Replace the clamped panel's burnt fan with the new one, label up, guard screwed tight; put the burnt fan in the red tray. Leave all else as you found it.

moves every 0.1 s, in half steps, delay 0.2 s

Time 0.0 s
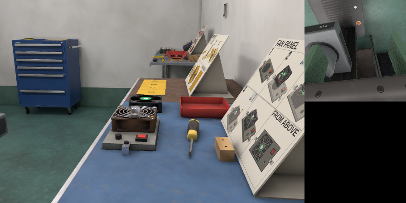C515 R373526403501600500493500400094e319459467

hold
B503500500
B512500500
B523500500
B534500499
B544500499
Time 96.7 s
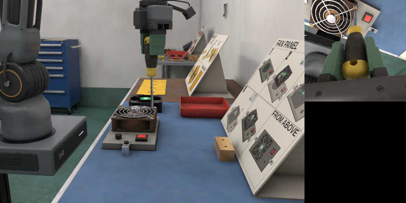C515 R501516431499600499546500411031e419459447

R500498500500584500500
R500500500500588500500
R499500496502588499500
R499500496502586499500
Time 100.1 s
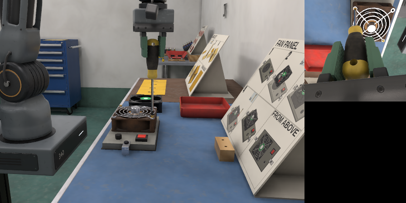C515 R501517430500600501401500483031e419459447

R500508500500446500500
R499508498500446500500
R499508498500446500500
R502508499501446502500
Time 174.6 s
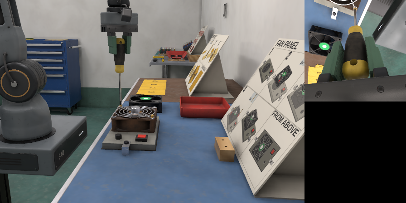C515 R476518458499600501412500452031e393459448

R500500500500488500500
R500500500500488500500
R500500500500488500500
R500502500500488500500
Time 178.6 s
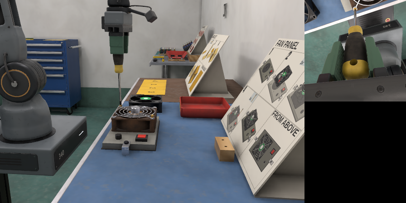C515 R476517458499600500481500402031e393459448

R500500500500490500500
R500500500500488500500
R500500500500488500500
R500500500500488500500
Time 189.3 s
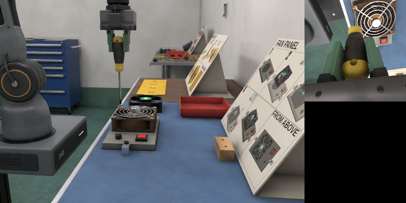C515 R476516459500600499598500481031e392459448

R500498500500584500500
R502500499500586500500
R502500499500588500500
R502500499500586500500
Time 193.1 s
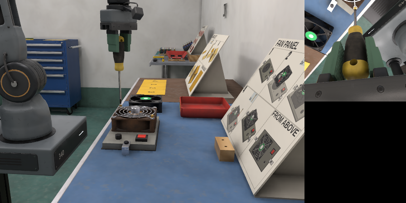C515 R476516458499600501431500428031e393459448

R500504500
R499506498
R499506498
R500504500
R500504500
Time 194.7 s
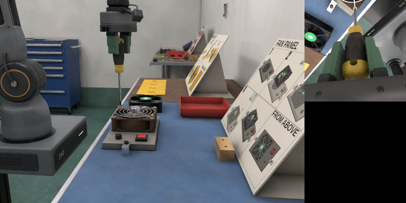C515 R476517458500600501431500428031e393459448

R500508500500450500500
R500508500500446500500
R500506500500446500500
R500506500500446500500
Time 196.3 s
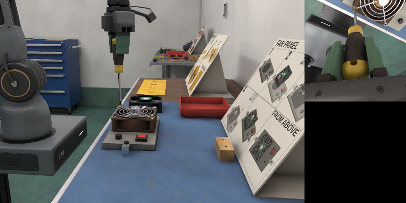C515 R476517458500600499560500420031e393459448

R500508500500446500500
R500506500500446500500
R500508500500446500500
R500508500500444500500
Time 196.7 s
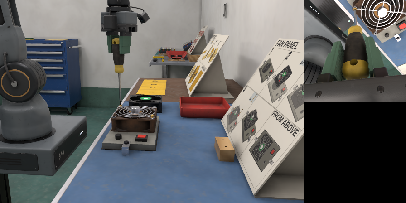C515 R476517458500600499586500450031e393459448

R500506500500444500500
R500508500500446500500
R500508500500446500500
R500508500500446500500
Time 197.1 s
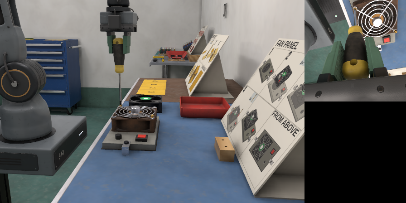C515 R476517459500600499599500488031e393459448

R502508499501444502500
R500508500500444500500
R500508500500446500500
R500508500500446500500
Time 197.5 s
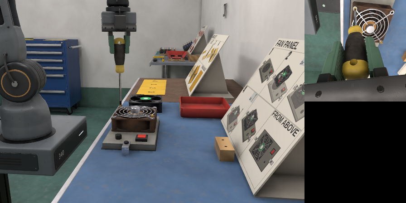C515 R476517459500600499596500528031e392459448

R502508499501446502500
R500508500500444500500
R500502500500460500500
R500498500500484500500
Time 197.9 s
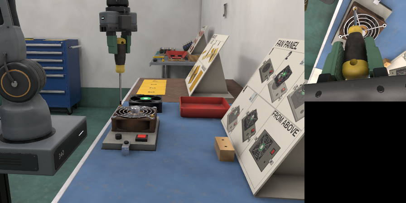C515 R476517459501600499578500563031e392459448

R500498500500502500500
R500498500500508500500
R500498500500508500500
R500496500
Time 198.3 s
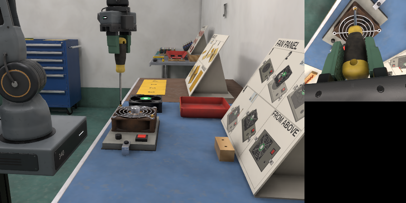C515 R476517459501600499567500574031e392459448

R499494498
R500494500
R500496500
hold
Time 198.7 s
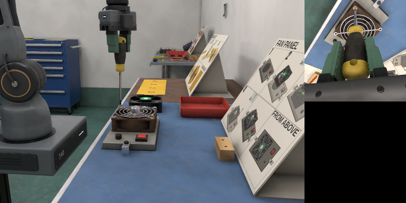C515 R476516459501600499570500572031e392459448

hold
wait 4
R500500500500520500500
R500500500500554500500
R500500500500576500500
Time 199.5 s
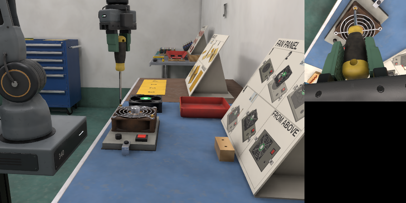C515 R476516459501600499570500572031e392459448

R501500502500584500500
R501500502500586500500
R500500500500586500500
R500500500500586500500
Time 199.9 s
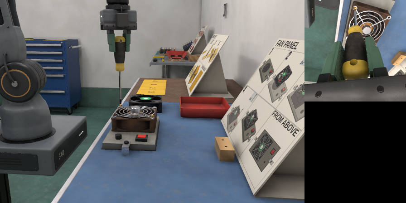C515 R476516459500600499595500530031e392459448

R500500500500586500500
R500500500500586500500
R500500500500586500500
R500500500500586500500
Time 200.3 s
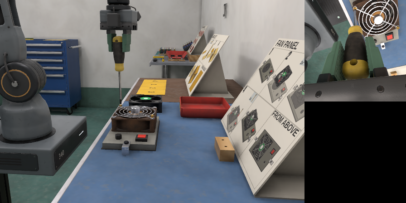C515 R477516459500600499594500467031e393459448

R500500500500586500500
R500498500500586500500
R501498502500586500500
R501500502500586500500
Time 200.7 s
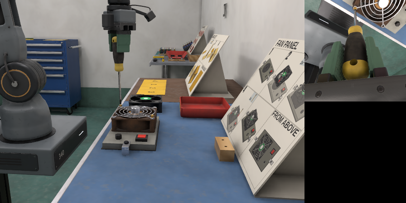C515 R477516458499600499556500417031e393459448

R500500500500586500500
R499500496502584499500
R499500496502586499500
R500500500500586500500
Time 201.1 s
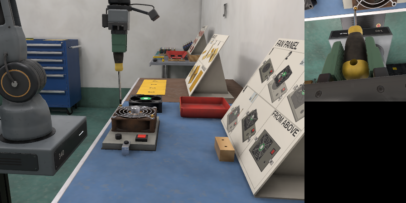C515 R477516458499600500495500400031e394459448

R501498504498586501500
R500498500500568500500
R500500500500532500500
R500500500500508500500
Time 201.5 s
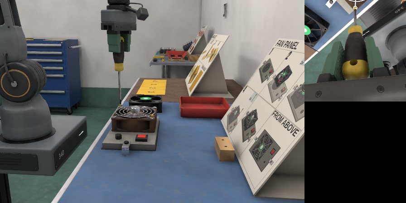C515 R476516458499600501436500423031e393459448

hold
hold
hold
hold
hold
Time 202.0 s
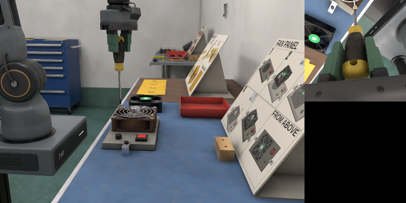C515 R476516458499600501426500433031e393459448

hold
R501498497
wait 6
R500500500
R500502500
R500504500
R500506500
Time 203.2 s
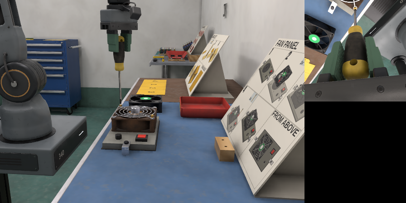C515 R476516458499600501426500433031e393459448

hold
R500504500
R500504500
R500506500
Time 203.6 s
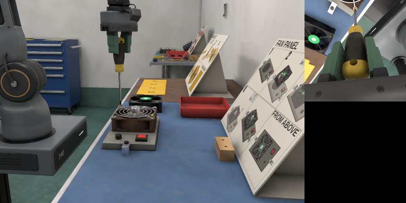C515 R476517458499600501426500433031e393459448

R500504500
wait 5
R500506500
hold
R500508500500488500500
R500506500500468500500
R500508500500452500500
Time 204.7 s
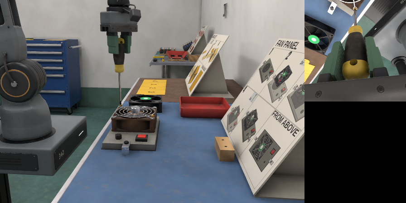C515 R476517458499600501426500433031e393459448

R500506500500446500500
R500506500500446500500
R500508500500446500500
R500508500500444500500
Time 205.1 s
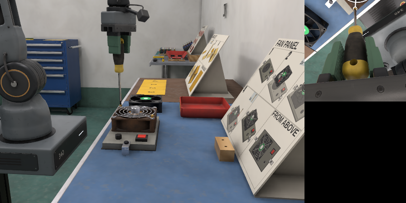C515 R476517458499600501449500414031e393459448

R500506500500444500500
R500506500500446500500
R500508500500446500500
R500508500500446500500
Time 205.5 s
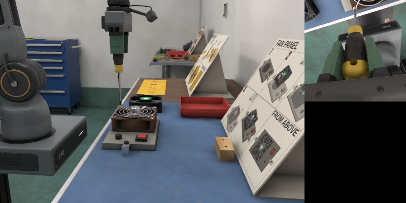C515 R476517458499600500487500401031e393459448

R500506500500446500500
R500506500500444500500
R500508500500446500500
R500508500500446500500
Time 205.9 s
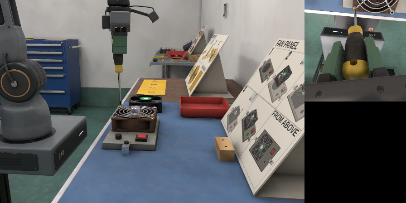C515 R476517458499600500527500404031e393459448

R500506500500446500500
R504506499501444502500
R502508499501444502500
R500508500500446500500
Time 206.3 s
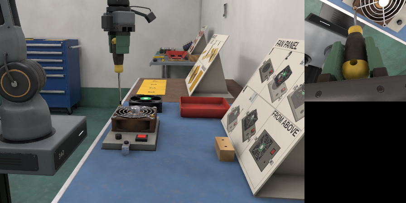C515 R476517458500600499562500422031e393459448

R496506501499446498500
R500506500500446500500
R502508499501446502500
R502508499501444502500
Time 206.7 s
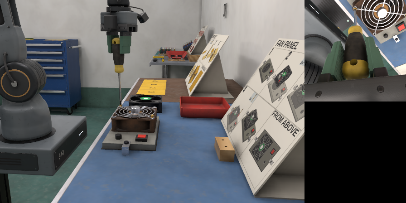C515 R476517459500600499588500452031e393459448

R500508500500446500500
R500506500500446500500
R500506500500444500500
R500508500500444500500
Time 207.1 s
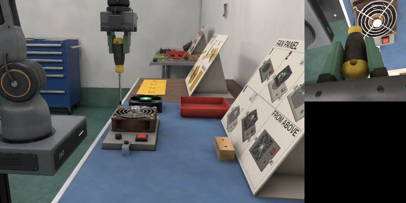C515 R476517459500600499600500490031e393459448

R500508500500446500500
R500508500500446500500
R500508500500446500500
R500508500500446500500
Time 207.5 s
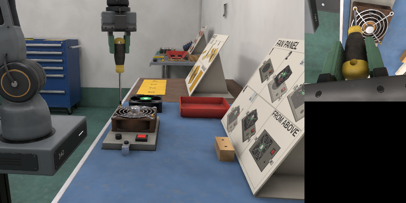C515 R476517459500600499595500530031e392459448

R502508499501444502500
R502502499501460502500
R500498500500484500500
R500496500500502500500
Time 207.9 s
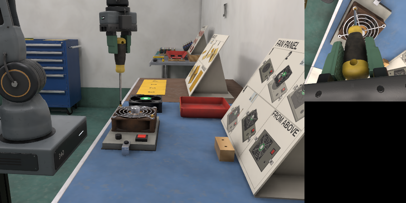C515 R476517459501600499576500565031e392459448

R500498500500508500500
R500498500500508500500
hold
R500496500
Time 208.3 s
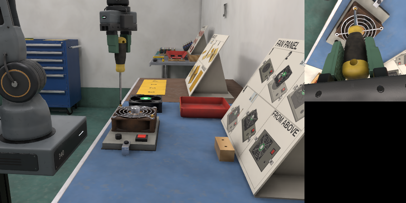C515 R476517459500600499573500568031e392459448

R500494500
hold
hold
hold
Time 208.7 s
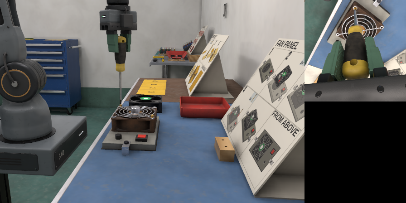C515 R476516459500600499574500567031e392459448

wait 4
R500500500500506500500
R500500500500536500500
R500500500500568500500
R502500499500582500500
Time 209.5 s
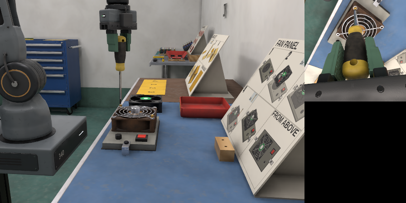C515 R476516459500600499575500566031e392459448

R500500500500584500500
R500500500500586500500
R500498500500586500500
R500498500500586500500
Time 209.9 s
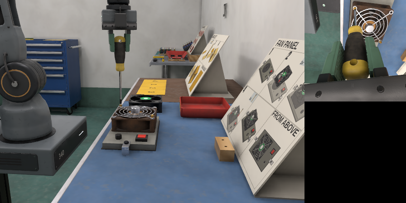C515 R476516459500600499599500516031e393459448

R498500501500586500500
R498500501500586500500
R500500500500586500500
R501500497500586500500
